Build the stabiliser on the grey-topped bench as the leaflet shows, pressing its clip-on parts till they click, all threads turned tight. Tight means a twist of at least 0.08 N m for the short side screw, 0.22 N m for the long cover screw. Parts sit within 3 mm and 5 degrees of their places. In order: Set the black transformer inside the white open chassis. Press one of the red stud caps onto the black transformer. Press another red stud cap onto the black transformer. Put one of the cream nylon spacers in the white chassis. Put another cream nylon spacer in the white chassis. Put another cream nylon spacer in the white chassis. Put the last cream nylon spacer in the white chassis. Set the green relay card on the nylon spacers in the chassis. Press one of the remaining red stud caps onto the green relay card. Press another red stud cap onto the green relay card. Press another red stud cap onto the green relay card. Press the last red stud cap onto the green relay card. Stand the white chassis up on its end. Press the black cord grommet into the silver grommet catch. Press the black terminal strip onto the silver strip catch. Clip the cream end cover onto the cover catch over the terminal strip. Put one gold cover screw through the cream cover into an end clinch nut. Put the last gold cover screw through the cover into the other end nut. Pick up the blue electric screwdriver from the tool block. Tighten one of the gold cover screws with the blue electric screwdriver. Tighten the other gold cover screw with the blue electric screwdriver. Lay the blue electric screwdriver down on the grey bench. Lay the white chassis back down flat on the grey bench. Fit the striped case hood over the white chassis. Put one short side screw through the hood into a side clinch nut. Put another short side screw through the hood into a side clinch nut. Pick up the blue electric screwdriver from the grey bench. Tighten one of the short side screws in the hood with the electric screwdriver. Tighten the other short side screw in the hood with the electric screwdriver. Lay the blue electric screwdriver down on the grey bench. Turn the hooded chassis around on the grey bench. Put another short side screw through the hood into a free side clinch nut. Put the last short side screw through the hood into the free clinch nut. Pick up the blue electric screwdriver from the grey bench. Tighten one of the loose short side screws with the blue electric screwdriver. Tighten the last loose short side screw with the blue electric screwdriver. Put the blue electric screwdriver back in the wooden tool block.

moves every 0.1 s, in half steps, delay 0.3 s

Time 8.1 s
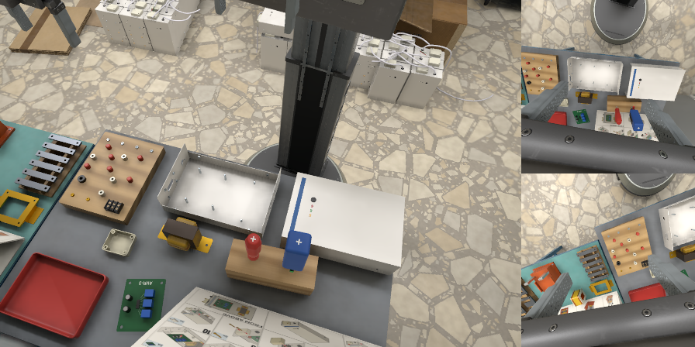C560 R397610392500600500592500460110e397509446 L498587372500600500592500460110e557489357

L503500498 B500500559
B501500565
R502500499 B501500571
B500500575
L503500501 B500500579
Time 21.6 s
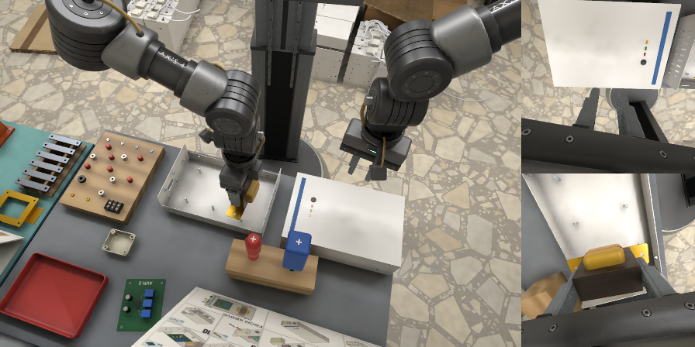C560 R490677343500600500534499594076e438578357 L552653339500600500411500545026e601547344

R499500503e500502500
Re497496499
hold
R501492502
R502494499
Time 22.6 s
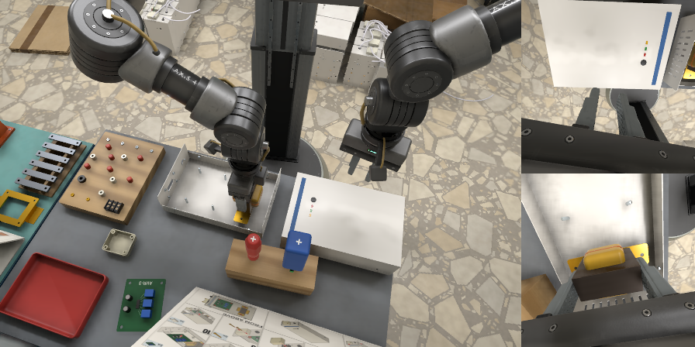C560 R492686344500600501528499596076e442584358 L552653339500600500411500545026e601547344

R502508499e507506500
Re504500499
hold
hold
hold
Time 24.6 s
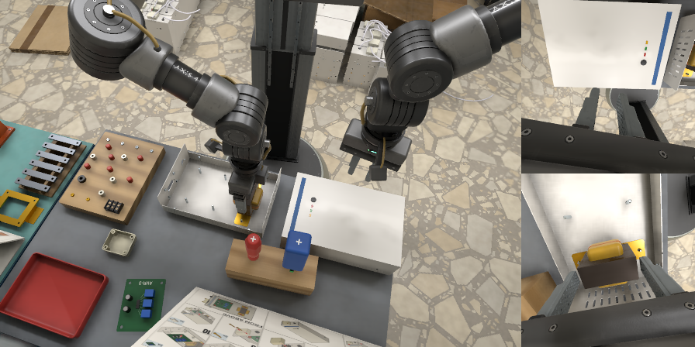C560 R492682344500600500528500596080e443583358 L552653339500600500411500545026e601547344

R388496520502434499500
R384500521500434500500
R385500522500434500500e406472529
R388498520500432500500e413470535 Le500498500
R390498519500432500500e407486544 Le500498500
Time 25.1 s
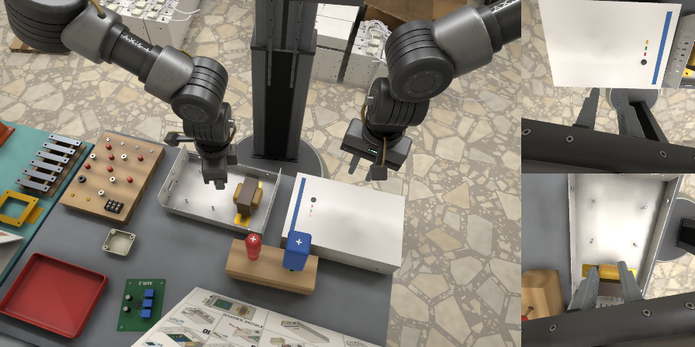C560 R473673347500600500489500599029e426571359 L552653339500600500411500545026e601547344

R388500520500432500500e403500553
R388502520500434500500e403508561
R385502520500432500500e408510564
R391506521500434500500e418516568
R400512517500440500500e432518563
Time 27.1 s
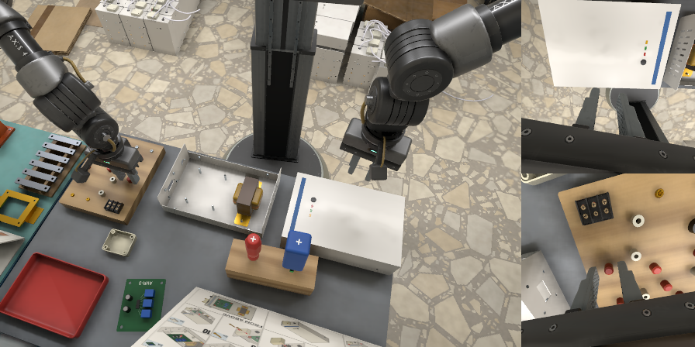C560 R416689356500600499404500529029e380580387 L552653339500600500411500545026e601546344

hold
hold
hold
R500474500
R504446499
R523432492
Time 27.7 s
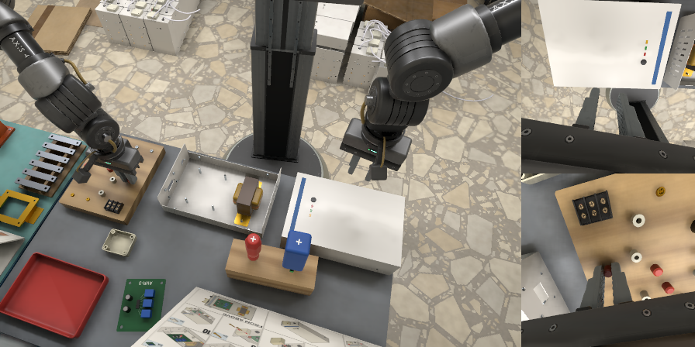C560 R416690356500600499404500529012e380581388 L552653339500600500411500545026e601546344

R546436483
R573458472
R590486466
R600500462e576508434
R601500463e582502435
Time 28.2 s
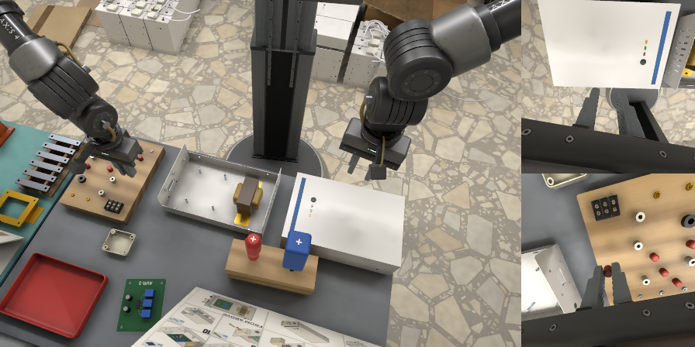C560 R421678354500600499404501529012e381574386 L552652339500600500411500545026e601546344

R601500463
R601500463
R600496462
R599498464
R599500464
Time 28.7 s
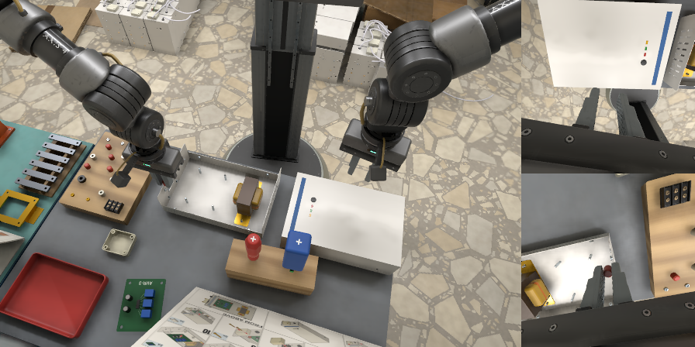C560 R446676345500600499404500529012e400575370 L552653339500600500411500545026e601547344

R601502463
R596504464
R592510464
R569540473
R540568485e560544500
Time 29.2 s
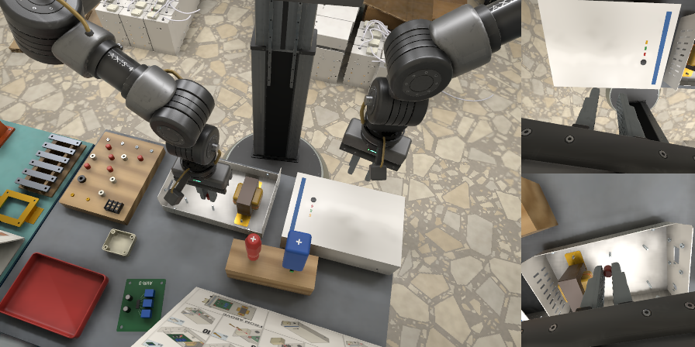C560 R473676336500600500404500529012e425578360 L552653339500600500411500545026e601547344

R515572494
R502556499497500499500
R497532502
hold
hold
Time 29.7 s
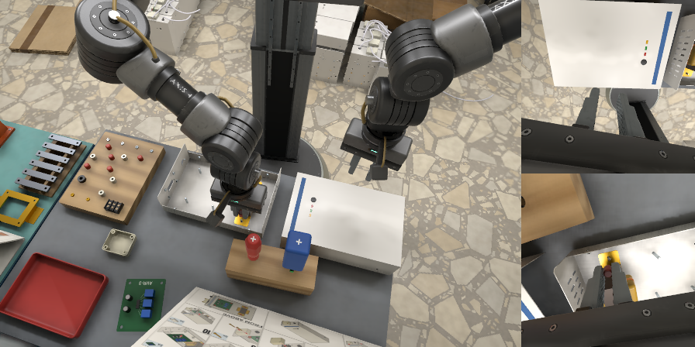C560 R489687330500600500404500529012e444586358 L552652339500600500411500545026e601546344

hold
R499508498500498500500
R499518498
R498522501
R498518501
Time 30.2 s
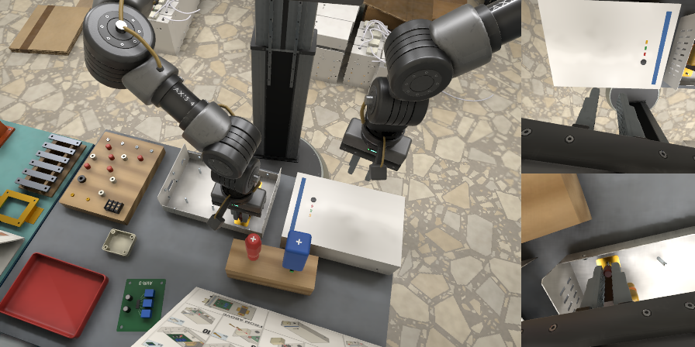C560 R488691330500600499404501529012e444589359 L552653339500600500411500545026e601546344

R500518500
R499520498500500500500
R499518498
R501522497
hold
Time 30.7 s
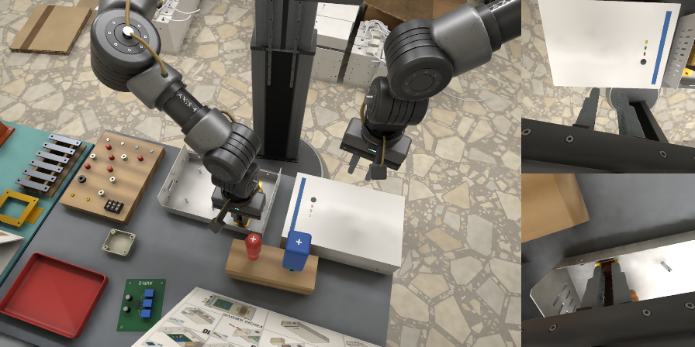C560 R488696330500600499404501529012e446592360 L552652339500600500411500545026e601546344

R499524498
hold
hold
R499510498
R499498498
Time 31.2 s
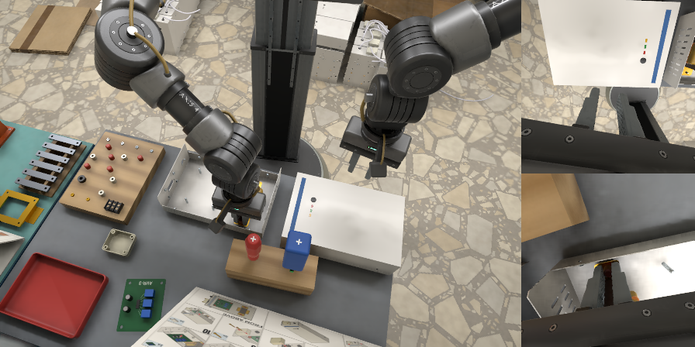C560 R488696331500600499404500528012e447593360 L552652340500600500411500545026e601547344

R499494498
hold
hold
R501496497500500500512
R502498499
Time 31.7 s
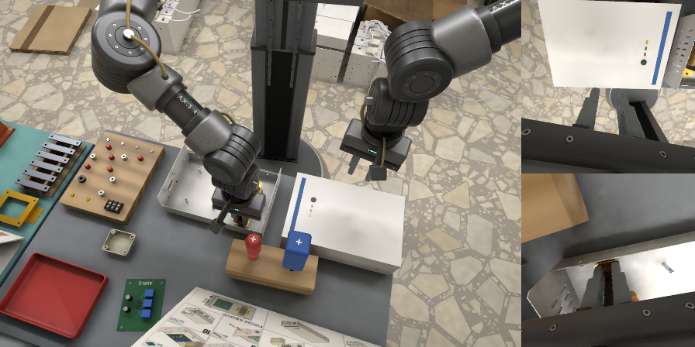C560 R488696331500600500404500528012e446593360 L552653339500600500411500545026e601547344

hold
R500500500
hold
hold
hold
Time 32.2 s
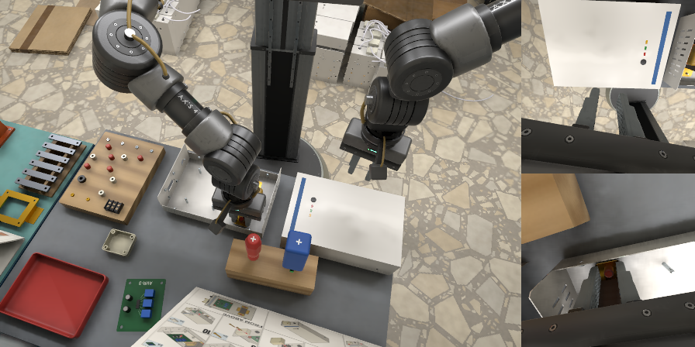C560 R488696330500600500404500528024e446593360 L552652339500600500411500545026e601546344

hold
R500474500
R497444502500500500504
R486422507
R470422520
R444446535
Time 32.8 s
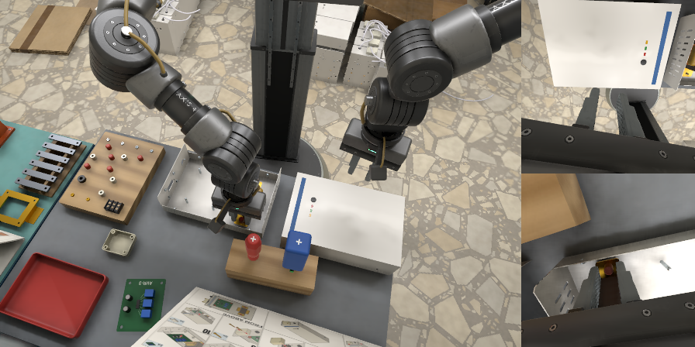C560 R488692330500600499404500528024e446591359 L552653339500600500411500545026e601546344

R421478551e406472515
R408494557
R408496557
R409498559
R411498558
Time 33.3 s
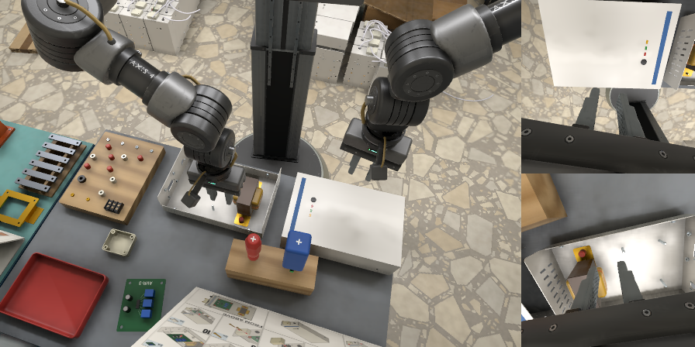C560 R475679339500600499404501528028e428580359 L552653339500600500411500545026e601547344

R409498559
R409498559
R409498559
R411496558e422488560
R410496556e424486566
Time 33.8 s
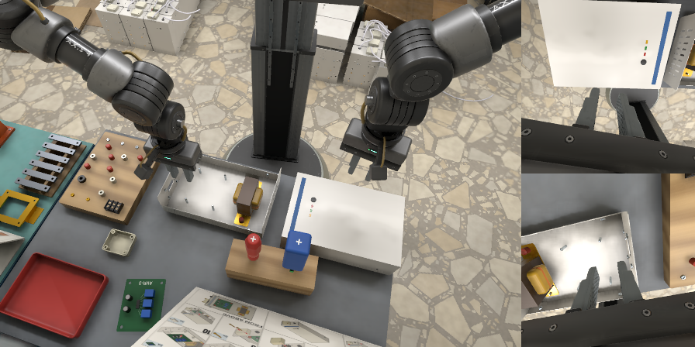C560 R450678353501600499404501528028e403578369 L552653339500600500411500545026e601546344

R413498557e426488572
R424508549
R441520538
R464532525
R482538512
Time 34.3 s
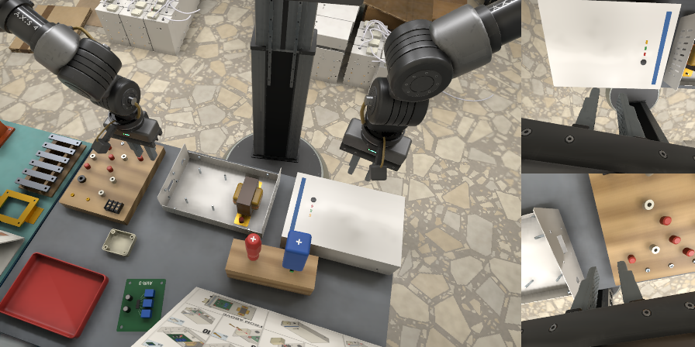C560 R427678368500600499404501528028e381575386 L552653339500600500411500545026e601547344

R495526503
hold
R502500499
hold
R500502500
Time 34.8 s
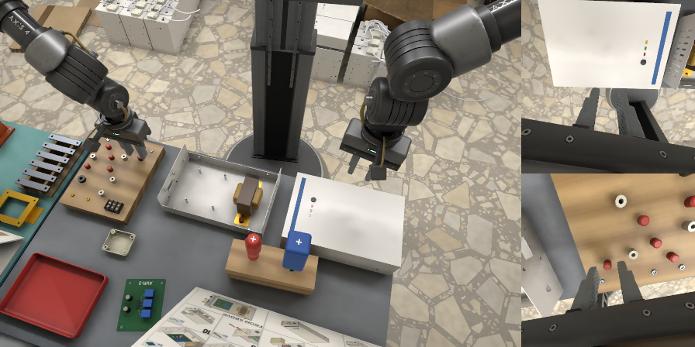C560 R420685372500600500404500528028e374580394 L552653339500600500411500545026e601546344

R503520501
R503534501501502502472
R501528502
R500512500
hold
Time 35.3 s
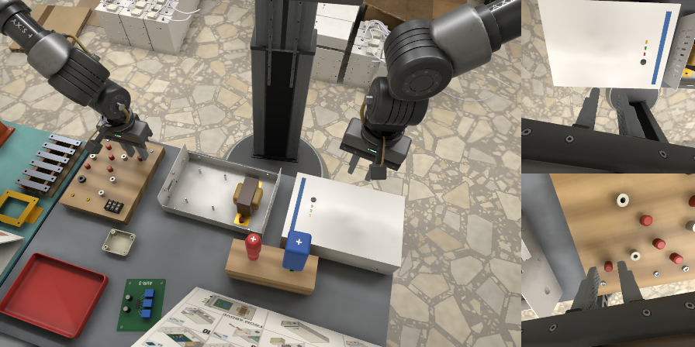C560 R420687372500600500404500528028e375581394 L552653339500600500411500545026e601546344

hold
hold
hold
hold
hold
R501470502
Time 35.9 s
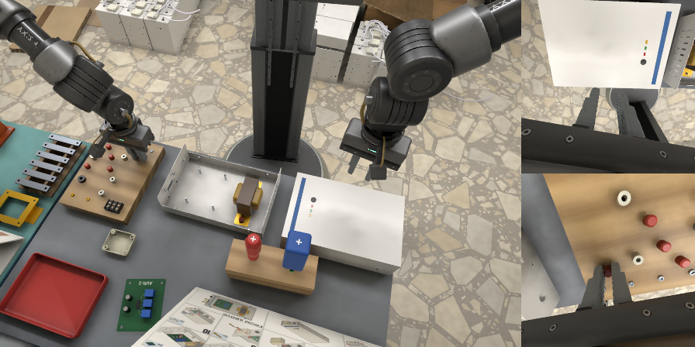C560 R420690372500600500404500529012e376583393 L552653339500600500411500545026e601546344

R506442501
R532436493e510456476
R563448486
R590468480
R606486474
R613494474
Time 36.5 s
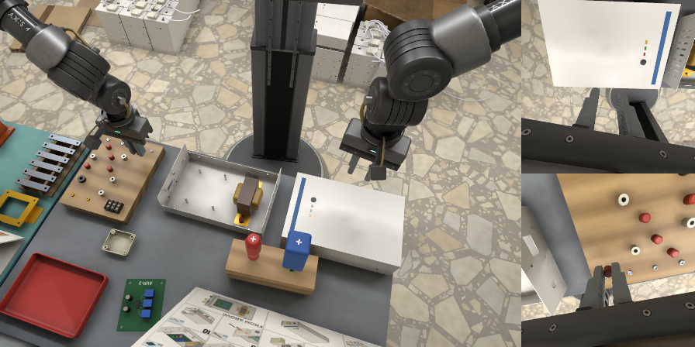C560 R423681372500600500404500529012e376577392 L551653339500600500411500545026e601547344

R610494477
R608494478e598500434
R608494478
R610494477
R610494477
